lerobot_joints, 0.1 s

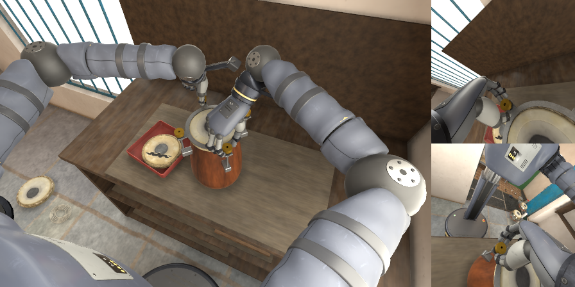R joints 87 25 -85 81 124 -96 -92, 469 -66 297, -1 0 -100, -87 50 1, 26, tips 15 26 125, 24 67 126, 6 67 125, -10 40 66, -21 39 60. L joints 92 21 -92 91 55 -95 99, 611 81 298, 1 0 -100, -86 -51 -1, 27, tips 14 -26 124, 24 -68 126, 6 -67 125, -9 -41 58, -22 -41 52. Torso joints 745. Base. Camera 143 -209 789, 53 29 -80, 43 -90 -4
{"right_j1.pos": 87.4, "right_j2.pos": 25.3, "right_j3.pos": -84.8, "right_j4.pos": 81.0, "right_j5.pos": 124.4, "right_j6.pos": -95.9, "right_j7.pos": -91.5, "right_grip.pos": 27, "right_thumb_x.pos": 14.9, "right_thumb_y.pos": 26.2, "right_thumb_z.pos": 124.7, "right_index_x.pos": 23.6, "right_index_y.pos": 67.4, "right_index_z.pos": 125.6, "right_middle_x.pos": 5.7, "right_middle_y.pos": 67.3, "right_middle_z.pos": 125.1, "right_ring_x.pos": -9.7, "right_ring_y.pos": 40.5, "right_ring_z.pos": 66.1, "right_little_x.pos": -21.2, "right_little_y.pos": 38.8, "right_little_z.pos": 59.5, "left_j1.pos": 92.1, "left_j2.pos": 21.2, "left_j3.pos": -91.6, "left_j4.pos": 90.9, "left_j5.pos": 55.0, "left_j6.pos": -95.2, "left_j7.pos": 98.8, "left_grip.pos": 28, "left_thumb_x.pos": 14.0, "left_thumb_y.pos": -25.5, "left_thumb_z.pos": 124.3, "left_index_x.pos": 24.3, "left_index_y.pos": -68.4, "left_index_z.pos": 125.8, "left_middle_x.pos": 6.1, "left_middle_y.pos": -66.8, "left_middle_z.pos": 125.4, "left_ring_x.pos": -9.4, "left_ring_y.pos": -40.5, "left_ring_z.pos": 57.8, "left_little_x.pos": -21.9, "left_little_y.pos": -40.6, "left_little_z.pos": 52.0, "t1.pos": 744.7, "forward.pos": 0.0, "left.pos": 0.0, "turn_left.pos": 0.0}

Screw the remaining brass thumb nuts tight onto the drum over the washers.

{"right_j1.pos": 87.4, "right_j2.pos": 25.3, "right_j3.pos": -84.9, "right_j4.pos": 81.0, "right_j5.pos": 124.3, "right_j6.pos": -95.8, "right_j7.pos": -91.4, "right_grip.pos": 27, "right_thumb_x.pos": 14.3, "right_thumb_y.pos": 25.9, "right_thumb_z.pos": 123.9, "right_index_x.pos": 23.6, "right_index_y.pos": 67.4, "right_index_z.pos": 125.6, "right_middle_x.pos": 5.7, "right_middle_y.pos": 67.6, "right_middle_z.pos": 125.1, "right_ring_x.pos": -9.7, "right_ring_y.pos": 40.5, "right_ring_z.pos": 66.3, "right_little_x.pos": -21.1, "right_little_y.pos": 38.9, "right_little_z.pos": 60.0, "left_j1.pos": 92.1, "left_j2.pos": 21.2, "left_j3.pos": -91.6, "left_j4.pos": 90.9, "left_j5.pos": 55.1, "left_j6.pos": -95.1, "left_j7.pos": 98.6, "left_grip.pos": 28, "left_thumb_x.pos": 13.9, "left_thumb_y.pos": -25.1, "left_thumb_z.pos": 124.3, "left_index_x.pos": 23.2, "left_index_y.pos": -67.9, "left_index_z.pos": 125.8, "left_middle_x.pos": 6.0, "left_middle_y.pos": -67.1, "left_middle_z.pos": 125.5, "left_ring_x.pos": -9.4, "left_ring_y.pos": -40.7, "left_ring_z.pos": 59.4, "left_little_x.pos": -21.0, "left_little_y.pos": -38.8, "left_little_z.pos": 54.5, "t1.pos": 744.7, "forward.pos": 0.0, "left.pos": 0.0, "turn_left.pos": 0.0}
